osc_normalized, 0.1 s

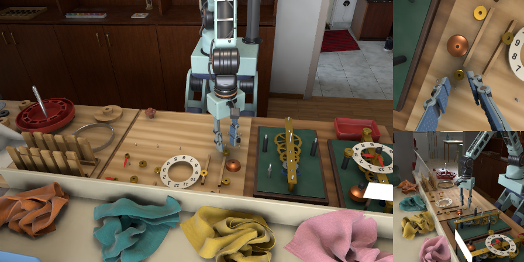R 504 97 54, -1 0 -100, 64 -77 -1, 38. Base. Camera 1243 195 681, -77 -20 -61, -21 98 -6

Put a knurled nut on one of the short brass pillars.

[0.002, 0.002, -0.001, -0.004, -0.005, -0.068, 0.45, 0.000, 0.000, 0.000]
